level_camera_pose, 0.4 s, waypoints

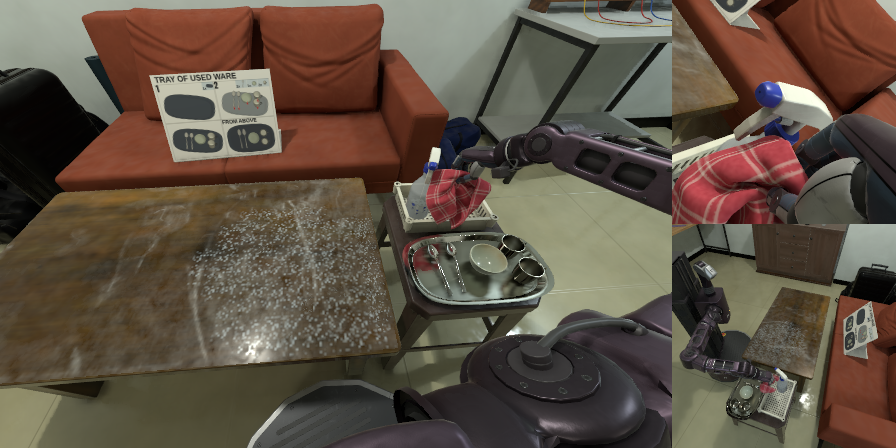R 297 388 475, -4 99 11, -43 -12 90, 0, tips 15 43 100, 16 56 106, 2 49 106, -10 45 102, -24 46 92. Base. Head -24 49. Camera 573, 0 75 66, 100 0 0
R574597369496599511457488590000t500500500i500500500m500500500r500500500l500500500 B500500500 E500500

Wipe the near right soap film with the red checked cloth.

R555597355491599511434486574000t502518489i500480492m501489495
